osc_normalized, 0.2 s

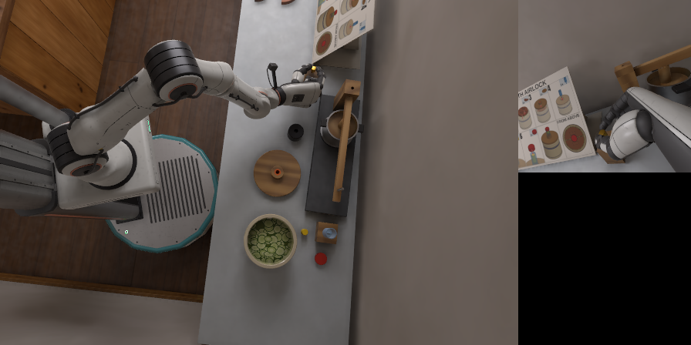R 787 229 97, 47 74 -49, 84 -54 0, 1, tips 22 50 176, 23 83 178, 9 62 91, -14 59 81, -31 59 73. Base. Camera 465 -282 1209, 4 16 -99, 98 -20 1

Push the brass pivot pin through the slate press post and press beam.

[-0.002, -0.001, 0.159, 0.000, 0.000, 0.000, 1.00, 0.000, 0.000, 0.000, 0.000, 0.000, 0.000, 0.000, 0.006, -0.006, 0.001, 0.006, -0.006, 0.000, 0.000, 0.000, 0.000, 0.000, 0.000]
